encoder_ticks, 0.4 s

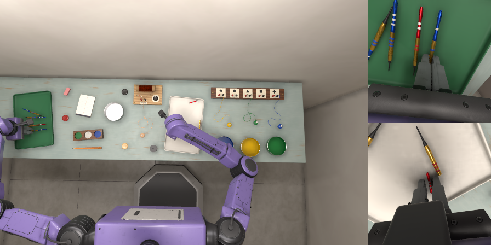R joints 46 25 119 104 -79 -131 -126, 447 -64 16, 0 0 -100, -84 54 0, 14. L joints 93 83 66 70 72 84 -120, 431 643 17, 0 1 -100, -99 -15 0, 6. Torso joints 723. Base. Camera 341 -89 1169, 13 -1 -99, 2 -100 1
2576,2335,3406,3227,1146,554,611,14,3111,2997,2802,2846,2872,3004,680,6,723,0,0,2048

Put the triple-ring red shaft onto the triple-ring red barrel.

2575,2334,3406,3226,1144,556,609,0,3111,2998,2802,2847,2872,3004,682,21,723,0,0,2048
